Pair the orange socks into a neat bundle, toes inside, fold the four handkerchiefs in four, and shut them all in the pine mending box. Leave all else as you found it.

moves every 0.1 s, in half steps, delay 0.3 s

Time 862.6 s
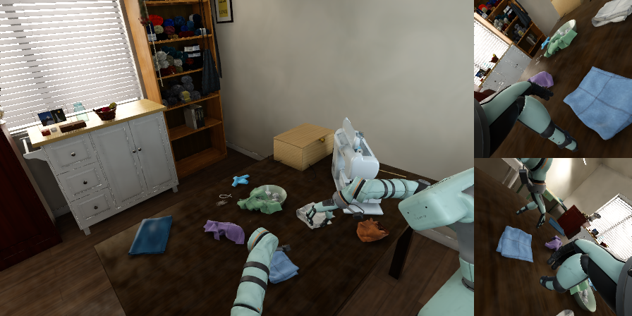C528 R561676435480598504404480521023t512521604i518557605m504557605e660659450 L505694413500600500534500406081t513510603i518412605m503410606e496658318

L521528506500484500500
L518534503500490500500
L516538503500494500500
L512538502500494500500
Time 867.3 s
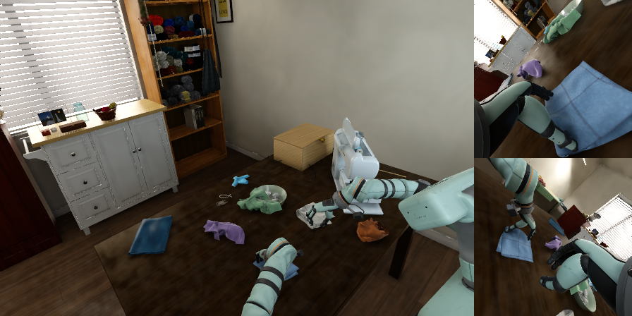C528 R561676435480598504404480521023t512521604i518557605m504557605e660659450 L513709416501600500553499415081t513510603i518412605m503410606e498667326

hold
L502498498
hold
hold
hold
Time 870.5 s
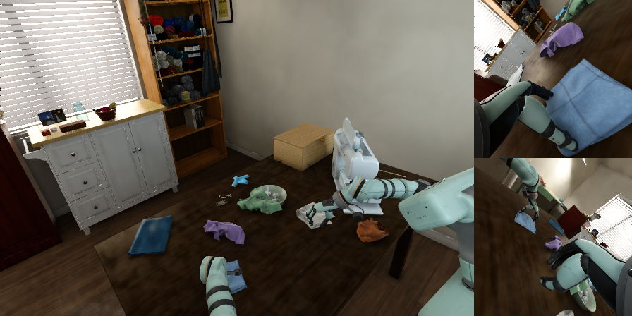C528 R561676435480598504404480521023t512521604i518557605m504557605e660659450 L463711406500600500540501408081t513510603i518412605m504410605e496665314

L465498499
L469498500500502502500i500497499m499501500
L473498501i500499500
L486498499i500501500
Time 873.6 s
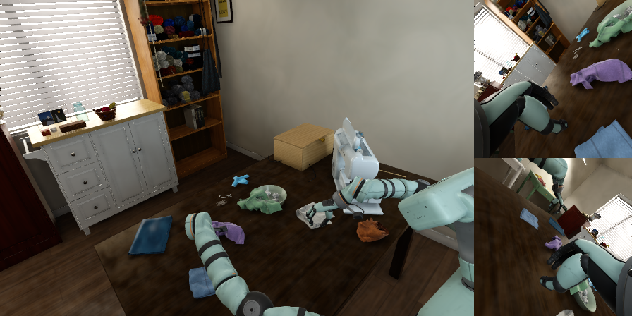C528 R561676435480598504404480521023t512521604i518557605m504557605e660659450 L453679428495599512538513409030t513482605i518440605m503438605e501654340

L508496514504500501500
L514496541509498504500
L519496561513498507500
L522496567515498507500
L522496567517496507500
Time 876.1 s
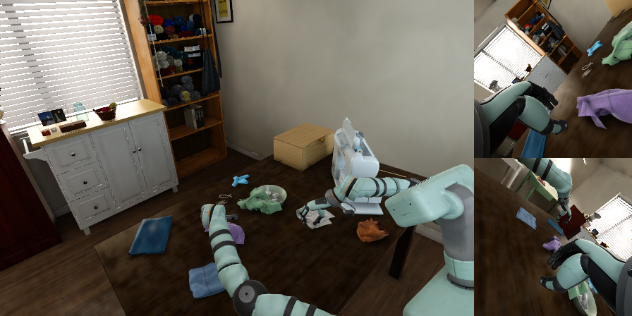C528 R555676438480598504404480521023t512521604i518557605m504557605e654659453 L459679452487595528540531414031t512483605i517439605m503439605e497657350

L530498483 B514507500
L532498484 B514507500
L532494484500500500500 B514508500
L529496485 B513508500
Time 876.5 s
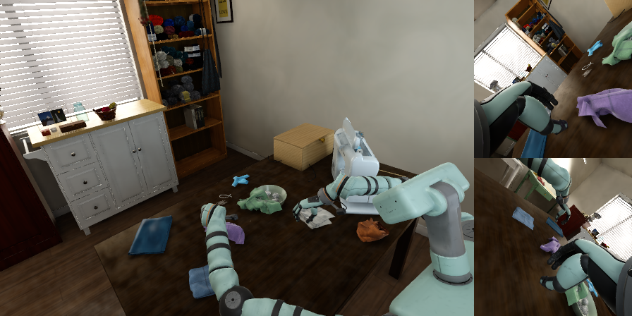C528 R549676441480598504404480520023t512521604i518557605m504557605e648659456 L458678451487595529540531414031t512483605i517439605m503439605e489658347

L527498485 B513507500
L527496485 B513507500
L527496487 B512506500
L523496486 B511506500
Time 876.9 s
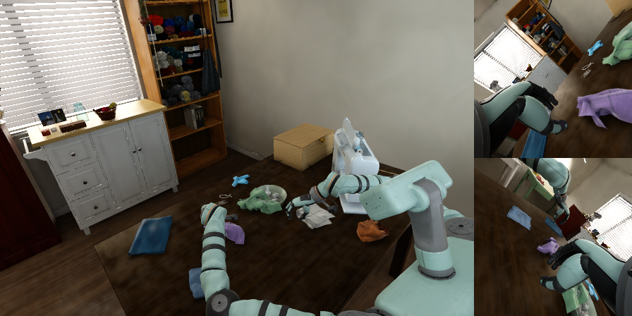C528 R543676445480598504404480520023t512521604i518557605m504557605e642659460 L458679451487595529540531414031t512483605i517439605m503439605e481658346

L523494488 B509505501
L518496489 B508504501
L518494491 B507504500
L513496494 B506504500
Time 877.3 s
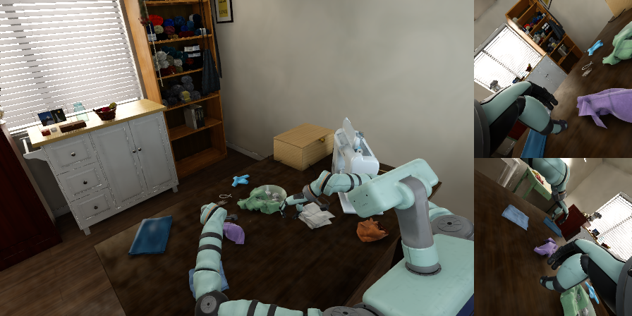C528 R538676448480598504404480520023t512521604i518557605m504557605e636659463 L458679451487595529540531414031t512483605i517439605m503439605e474658345

L511498494 B504502500
B503501500
hold
hold
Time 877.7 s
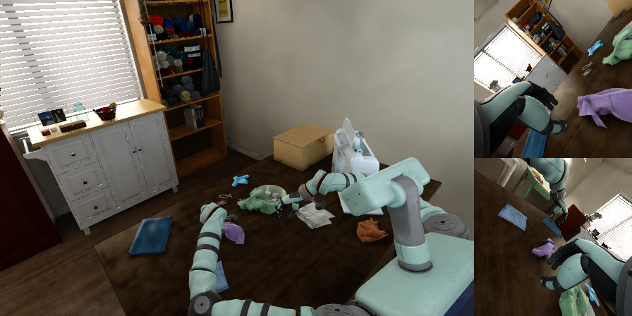C528 R534676449480598504404480520023t512521604i518557605m504557605e633659464 L458679451487595529540531414031t512483605i517439605m503439605e471658345

hold
L509496504497506504500
L517498509495514507500
L518498510495518507500
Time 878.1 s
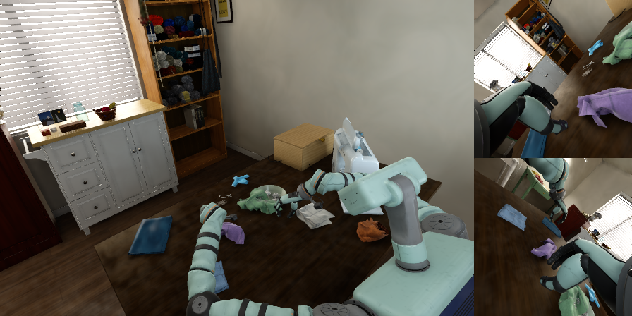C528 R533676450480598504404480520023t512521604i518557605m504557605e632659465 L458679451487595529540531414031t512483605i517439605m503439605e470658345

L518498510494520509500
L520500510494520509500
L518504510492522509500
L518506510492524511500
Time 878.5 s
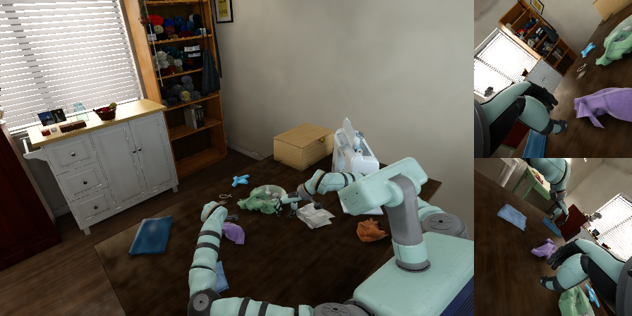C528 R534676450480598504404480520023t512521604i518557605m504557605e632659465 L460679453486595527531530410031t512483605i517439605m503439605e470658347

L517506507492524511500
L517506507492524511500
L515510507492526511500
L511514506491526513500
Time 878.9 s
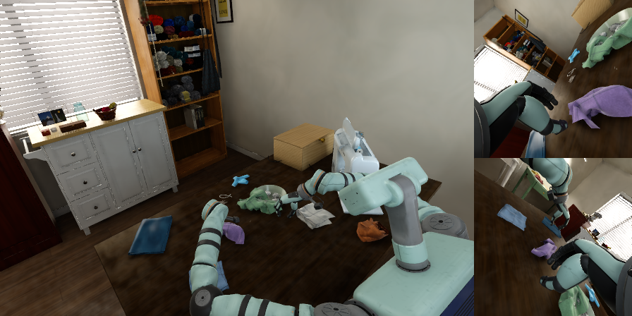C528 R534676450480598504404480520023t512521604i518557605m504557605e632659465 L464681455483596524513526404031t512483605i517439605m503439605e471658350

L509514504491526513500
L509516504492526511500
L508518502492526511500
L508520502491524513500
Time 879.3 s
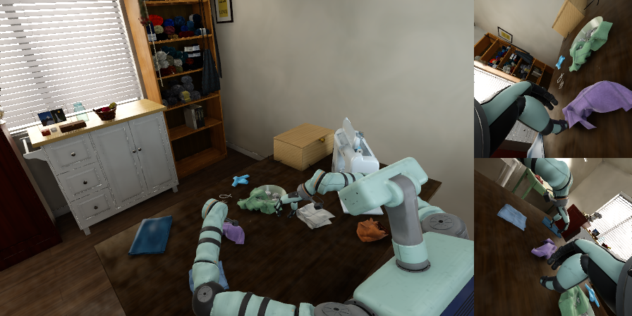C528 R534676450480598504404480520023t512521604i518557605m504557605e632659465 L467684457479595521492520402031t512483605i517439605m503439605e472659353

L506520501491524513500
L502520500492524511500
L502522500492522509500
L498530502493520507500
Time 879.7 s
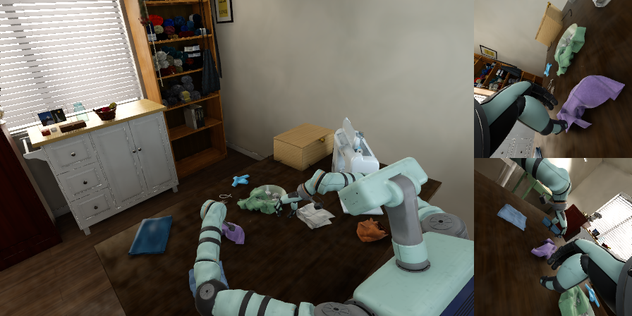C528 R534676450480598504404480520023t512521604i518557605m504557605e632659465 L468688458474595520471512405031t512483605i517439605m503439605e474661355

L493538505493520505500
L488540508495520503500
L486538508495516503500
L493524503498510502500
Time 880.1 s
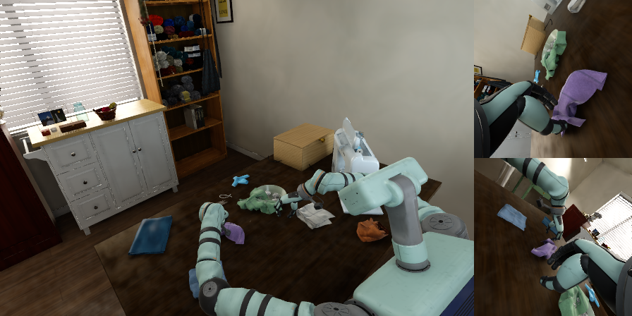C528 R534676450480598504404480520023t512521604i518557605m504557605e632659465 L468695459471594519454504411031t512483605i517439605m503439605e475663359

hold
L502496498
hold
L500498498
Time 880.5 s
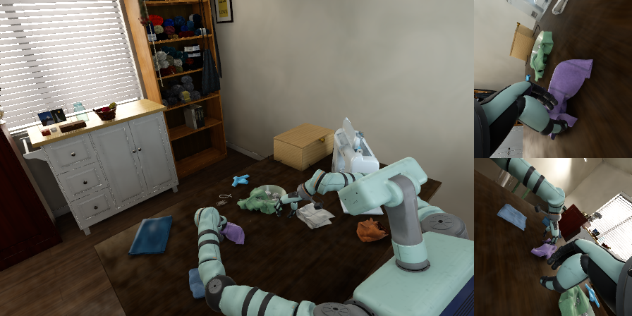C528 R534676450480598504404480520023t512521604i518557605m504557605e632659465 L465703461472594519443500418031t512483605i517439605m503439605e478667363

L494504497
L490512498
L490516498
L492516500
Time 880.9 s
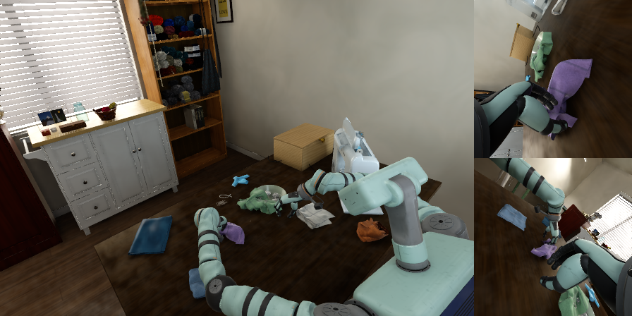C528 R534676450480598504404480520023t512521604i518557605m504557605e632659465 L465703461472594520443500418031t512483605i517439605m503439605e478667363

L495516503
L498518502
L500510500
hold
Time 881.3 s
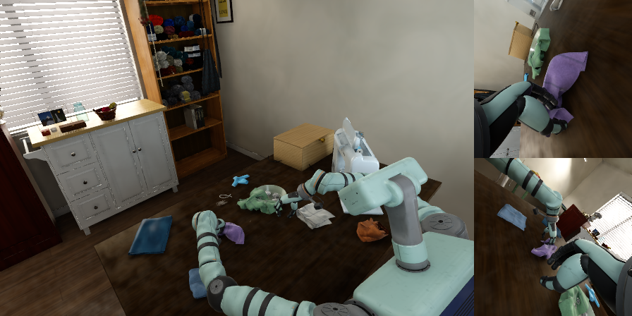C528 R534676450480598504404480520023t512521604i518557605m504557605e632659465 L462707461472594520443500418031t512483605i517439605m503439605e479669364

hold
Lt500497500i500502500m500503500
Lt500495500i500504500m500505500
Lt500495500i500504500m500505500
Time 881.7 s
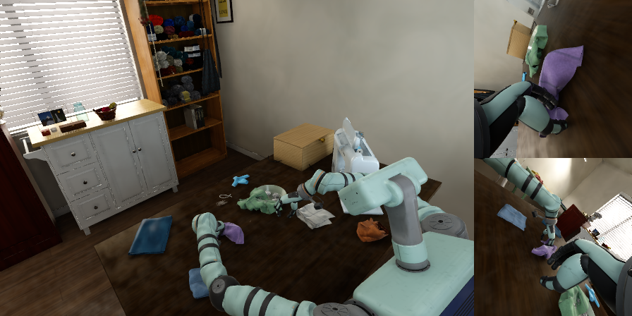C528 R534676450480598504404480520023t512521604i518557605m504557605e632659465 L462710462472594520443500418031t512483605i517439605m503439605e480670365

Lt500495500i500504500m500505500
Lt500495500i500504500m500505500
Li500504500
Lt500499500i501500500m500501500
Lt500495498i500503499m500502499
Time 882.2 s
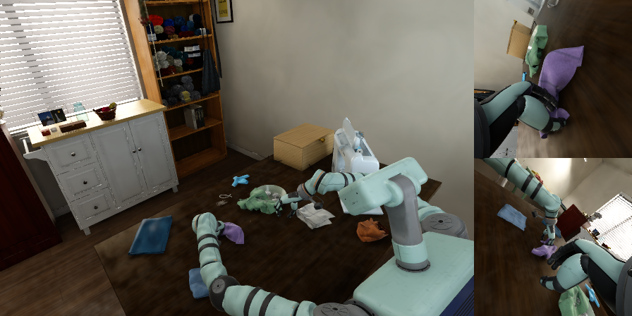C528 R534676450480598504404480520023t512521604i518557605m504557605e632659465 L462710462472594520443500418021t513477605i517443605m503444605e480670365

Lt500499500i500502500m500501500
Lt500498500i500501500m500501500
Lt500495499i500502500m500502500
Lt500501500i500501500m500499500
Lm500499500
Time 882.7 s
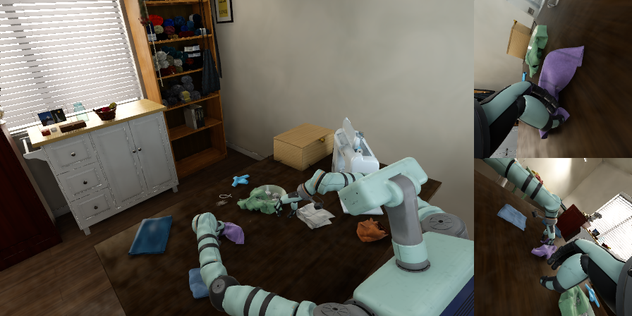C528 R534676450480598504404480520023t512521604i518557605m504557605e632659465 L462710462472594520443500418012t513472604i518447605m503448605e480670365

hold
hold
Lt500498501i500503500m500503500
Lt500497500m500504499
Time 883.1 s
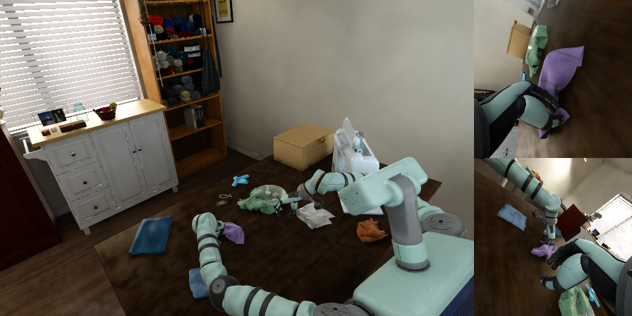C528 R534676450480598504404480520023t512521604i518557605m504557605e632659465 L462710462472594520443500418012t513473604i518448605m503448605e480670365

Lt500496500m500504499
Lt501494499i500503499m500505498
Lt501494499i500504499m500504499
Lt501495499m500504499
Li500503500m500504499
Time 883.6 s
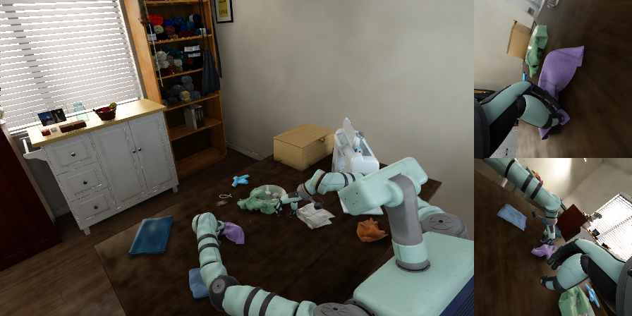C528 R534676450480598504404480520023t512521604i518557605m504557605e632659465 L462710462472594520443500418006t513470604i518451605m503452604e480670365

Li500503499
Li500504499
hold
hold
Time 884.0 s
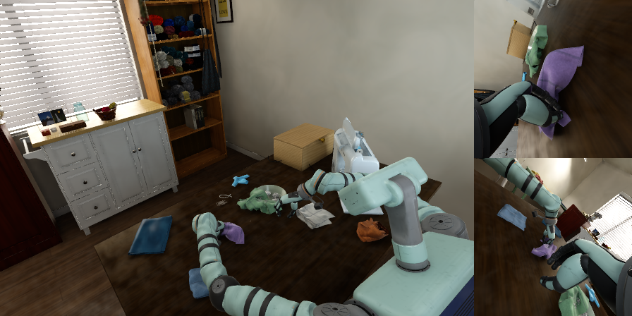C528 R534676450480598504404480520023t512521604i518557605m504557605e632659465 L462710462472594520443500418000t514466604i518454605m503456603e480670365

hold
L503480496500498500500
L503464494498496500500
L503456493498496500500
L503452493500496498500
L503448493500494498500
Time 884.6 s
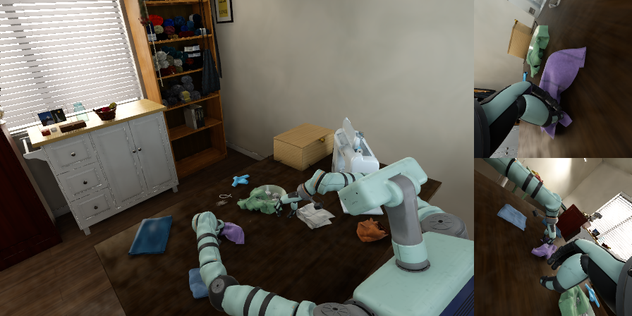C528 R534676450480598504404480520023t512521604i518557605m504557605e632659465 L462708461472594519444500417000t514466604i518455604m503458603e480669365

L503446493498494498500
L503446493498496498500e499470506
L503448493498496500500e499470504
L503454493498496500500
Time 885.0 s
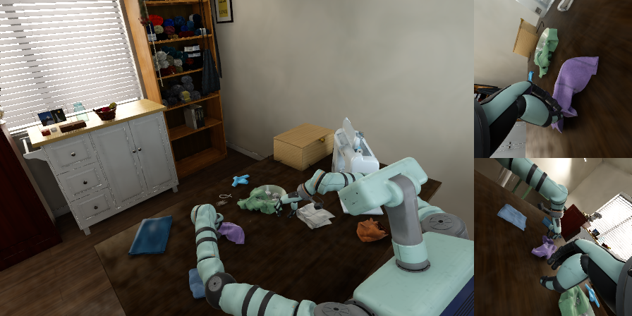C528 R534676450480598504404480520023t512521604i518557605m504557605e632659465 L462698460472595517448500415000t514466604i518455604m503458603e478665364

L505462495500496498500
L503476496
hold
hold
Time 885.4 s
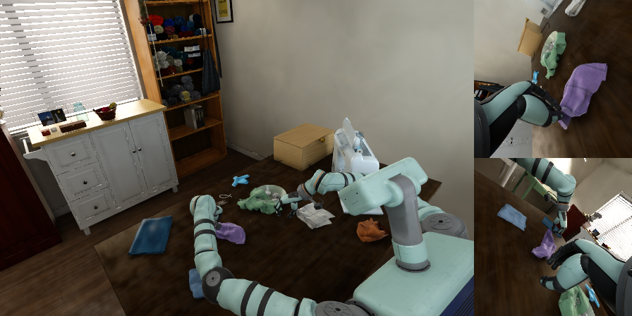C528 R534676450480598504404480520023t512521604i518557605m504557605e632659465 L462688459473595515450500413000t514466604i518455604m503458603e477659363

hold
hold
hold
hold
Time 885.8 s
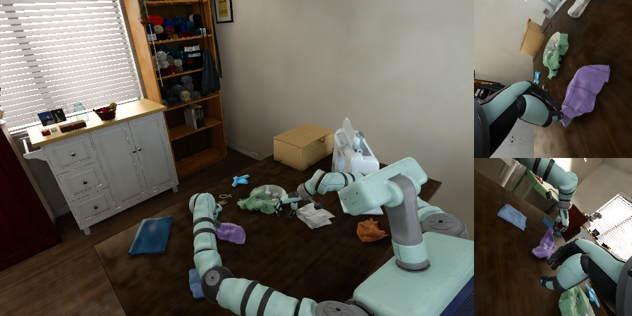C528 R534676450480598504404480520023t512521604i518557605m504557605e632659465 L462686459473595515451500413000t513466604i518456604m503458603e477657363

hold
hold
hold
hold
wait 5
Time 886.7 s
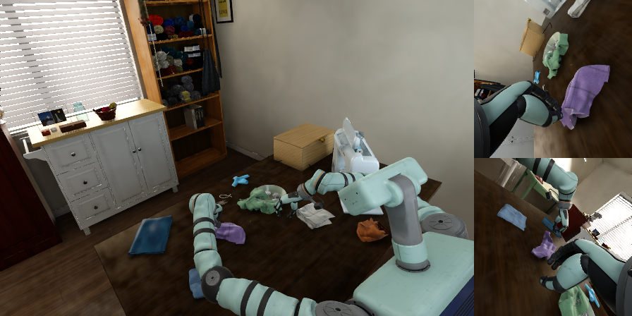C528 R534676450480598504404480520023t512521604i518557605m504557605e632659465 L462686459473595515451500413000t513466604i518457604m503458603e477657363

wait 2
L502492498
R504496499502502500500 L505476497500496498500
R506496499502504500500 L505458497503494496500
R507496497502504502500 L507446495503494496500
R509496498504504503500 L509442494503492496500
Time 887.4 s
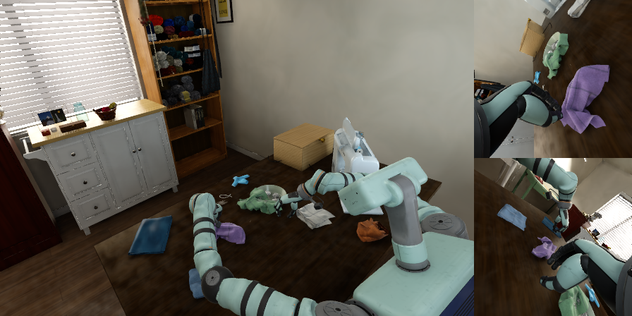C528 R534676450480598504404480520023t512521604i518557605m504557605e632659465 L462686459473595515451500413000t513466604i518457604m503458603e477657363

R508494500504506501500 L512440492503492494500
R508494500504506501500 L512436492503492494500
R509496498504506503500 L514434491505490495500
R509496498504506503500 L518432489505490495500
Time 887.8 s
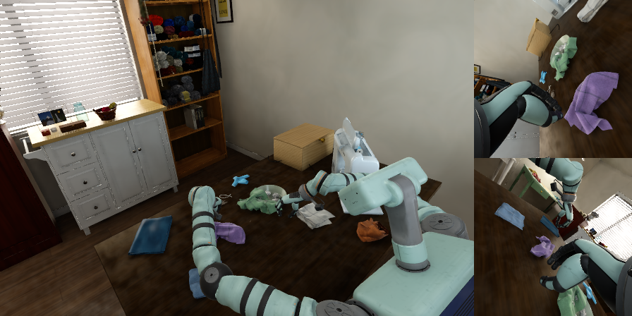C528 R535676450479598506405478523023t512521604i518557605m504557605e633659465 L463676458475596516456503410000t513466604i518457604m503458603e476653363

R508494500504506501500 L519430487503490493500
R508494500504506501500 L521430488503488493500
R509494498504508501500 L523428486504486491500
R511494498504508499500 L526428483504486489500
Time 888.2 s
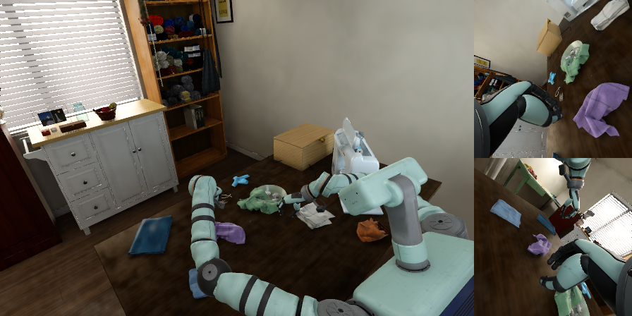C528 R536675450478597510407476527023t512521604i518557605m504557605e634658465 L466662457478596517462508408000t513466604i518457604m503458603e476646361

R511494498504506499500 L530428481502486488500e505462493
R509494498504506499500 L534430480502486488500
R508492500504506499500 L537436479502486488500
R508492500504506499500 L537444477504486489500
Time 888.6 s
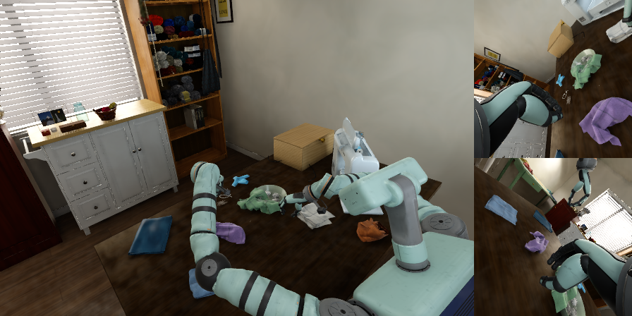C528 R538675450479597514408476531023t512521604i518557605m504557605e635657465 L471647454484597518473513405000t513466604i518457604m503458603e476639359

R509494498502506498500 L538456475504486489500
R509492498502508498500 L539464475504484489500
R510492500504508499500 L541470475504484489500
R512494500504508499500 L542474473504486489500
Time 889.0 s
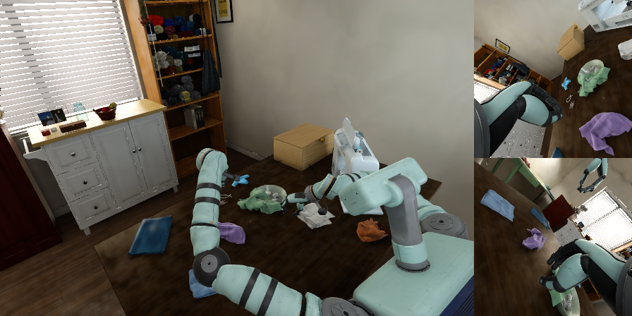C528 R539674451481596518409475535023t512521604i518557605m504557605e635655466 L479633449490598518485517403000t513466604i518457604m503458603e476631356

R511494498502508498500 L541478475504488491500
R509492498502506498500 L537482479503488493500
R506494499 L523490486
hold
